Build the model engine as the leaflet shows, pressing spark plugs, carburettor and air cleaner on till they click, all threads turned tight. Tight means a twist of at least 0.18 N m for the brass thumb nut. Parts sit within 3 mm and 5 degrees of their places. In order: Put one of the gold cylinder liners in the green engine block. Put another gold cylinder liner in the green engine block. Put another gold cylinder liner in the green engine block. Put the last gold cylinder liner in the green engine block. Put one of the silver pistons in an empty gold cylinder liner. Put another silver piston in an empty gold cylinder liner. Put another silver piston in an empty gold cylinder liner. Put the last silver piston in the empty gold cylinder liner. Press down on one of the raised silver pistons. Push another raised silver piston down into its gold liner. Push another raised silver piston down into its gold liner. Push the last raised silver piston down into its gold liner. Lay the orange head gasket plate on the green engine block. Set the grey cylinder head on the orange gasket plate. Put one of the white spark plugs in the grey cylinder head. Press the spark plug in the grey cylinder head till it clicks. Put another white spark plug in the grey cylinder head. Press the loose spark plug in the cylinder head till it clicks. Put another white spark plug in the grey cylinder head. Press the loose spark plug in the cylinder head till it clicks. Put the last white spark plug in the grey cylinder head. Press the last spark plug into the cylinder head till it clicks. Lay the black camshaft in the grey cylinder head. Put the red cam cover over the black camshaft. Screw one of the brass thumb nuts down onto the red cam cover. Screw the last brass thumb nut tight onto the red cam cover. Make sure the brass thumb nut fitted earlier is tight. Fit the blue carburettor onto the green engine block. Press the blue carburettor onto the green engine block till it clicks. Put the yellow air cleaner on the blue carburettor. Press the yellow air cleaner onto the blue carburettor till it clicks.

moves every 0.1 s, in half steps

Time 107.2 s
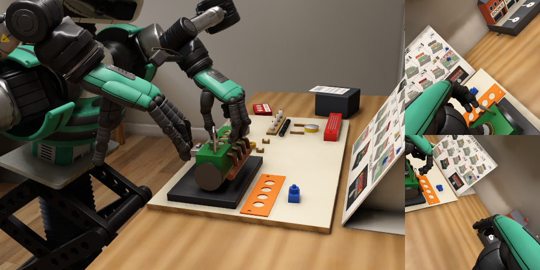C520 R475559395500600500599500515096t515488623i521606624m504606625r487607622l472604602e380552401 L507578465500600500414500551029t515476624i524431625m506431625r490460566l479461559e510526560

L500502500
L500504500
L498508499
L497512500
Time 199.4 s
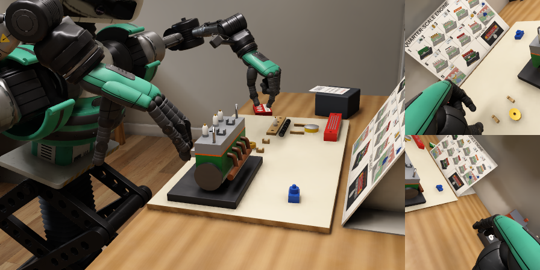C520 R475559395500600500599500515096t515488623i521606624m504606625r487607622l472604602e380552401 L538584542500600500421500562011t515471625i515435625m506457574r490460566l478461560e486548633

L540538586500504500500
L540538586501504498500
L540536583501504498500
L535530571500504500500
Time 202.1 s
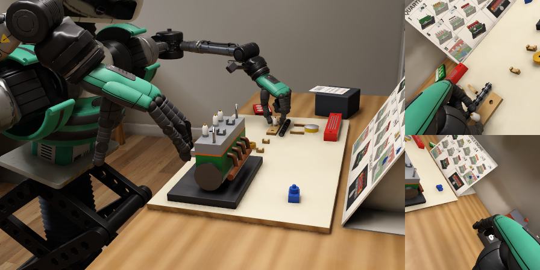C520 R475560395500600500599500515096t515488623i521606624m504606625r487607622l472604602e380552401 L549604566503600497424504565011t515471625i515435625m506457574r490460566l478461560e469557642

Lt500497500i500502500
Lt500495500i500504500
Lt500495500i500504500
Lt500495500i501505500
Lt500495500i501505500
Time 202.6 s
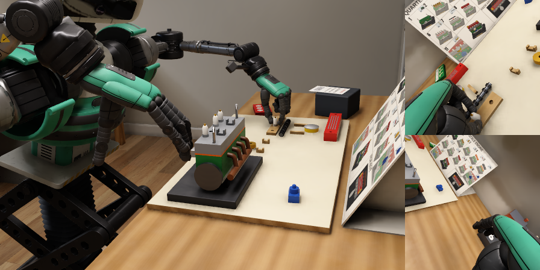C520 R475560395500600500599500515096t515488623i521606624m504606625r487607622l472604602e380552401 L549604566503600497424504565003t515466625i516439625m506457574r490460566l478461560e469557642

Lt500495500i501505500
Lt500499500i500501500
Lt500494498i500506498m500500499r500500499l501500499
Lt501489496i501511496m500500497r500500497l501500497
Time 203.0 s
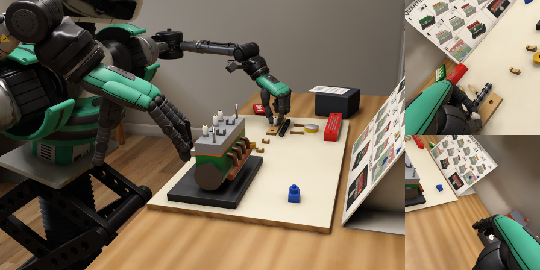C520 R475560395500600500599500515096t515488623i521606624m504606625r487607622l472604602e380552401 L549604566503600497424504565001t515465625i516441626m506457574r490460566l479461559e469557642

Lt501485494i502514494
L500498500i502513495m500500497r500500497
L500488500t501485495i502514495m500500497r500500497l500500498
L498474496t502485495m500500497l500500498
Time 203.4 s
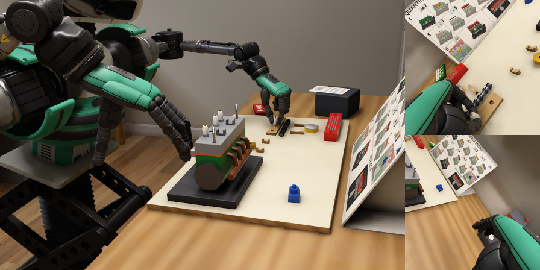C520 R475560395500600500599500515096t515488623i521606624m504606625r487607622l472604602e380552401 L549603566503600497424504565000t515463624i516442625m506456570r490460562l479460556e469557642

L486460476501496498500m500500497r500500497l500500498
L473452454501492498500m500500497r500500497l500499498
L463452435500488500500
L458454423500486500500m500500497r500499498l500499498
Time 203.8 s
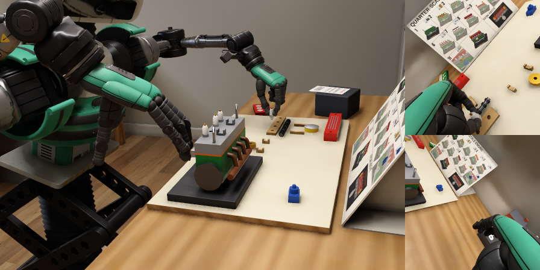C520 R475559395500600500599500515096t515488623i521606624m504606625r487607622l472604602e380552401 L544594557504600498421505561000t515463624i516442625m506456567r490460559l479460554e472555641

L456454419500486500500
L456454419500488500500m500500497r500499498l500499498
L456456419499488502500
Re500502500 L454456420499486502500e564450452
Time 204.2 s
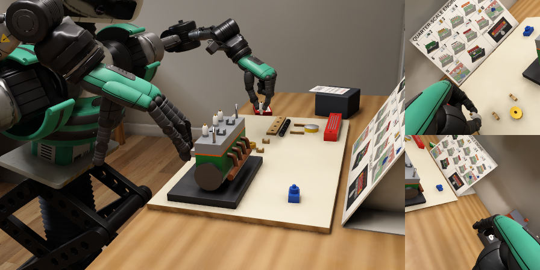C520 R475560395500600500599500515096t515488623i521606624m504606625r487607622l472604602e380552401 L536585541505600498416505554000t515463624i516442625m506456564r491459557l478459552e484549634

L454456420502486501500m500499499r499499499
L457454420500486500500
L456456419500486500500
L456456419500488500500r500498500e549436413
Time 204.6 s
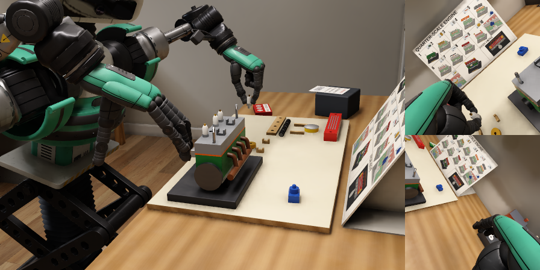C520 R475560395500600500599500515096t515488623i521606624m504606625r487607622l472604602e380552401 L525574521505600498410505543000t515463624i516442625m507455563r490458556l478458551e498536619

L456456419500488500500e538432404
L457454420500486500500e529436402
L457454420500486500500e519440399
L456456419500486500500e509442398
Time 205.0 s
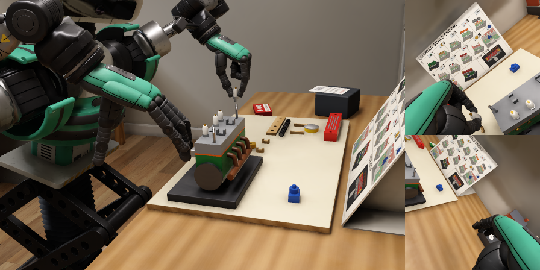C520 R475560395500600500599500515096t515488623i521606624m504606625r487607622l472604602e380552401 L515564504505600499406505534000t515463624i516442625m507455563r490457556l478458551e505522597

L456458419500486500500
L456462419498488499500
L454486418497488500500
L458514423500488500500e487480400
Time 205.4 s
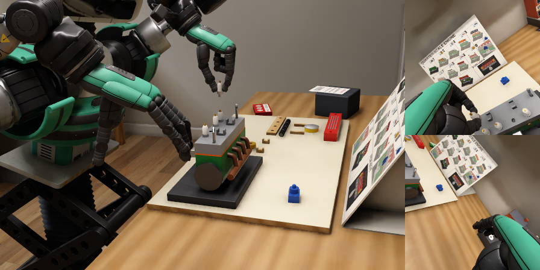C520 R475560395500600500599500515096t515488623i521606624m504606625r487607622l472604602e380552401 L505558486505600499403505524000t515463624i516442625m507455563r490457556l478458551e504513574

L470550446500490500500e492496425
L485572472498494499500e501512452
L495562491499496502500
L497540500
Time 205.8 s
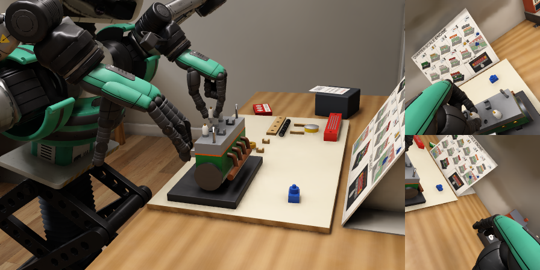C520 R475559395500600500599500515096t515488623i521606624m504606625r487607622l472604602e380552401 L501570477505600500402505518000t515463624i516442625m507455563r490457556l478458551e504514562

L497520503500500500500
L499506502
L500500500
hold
L500500500
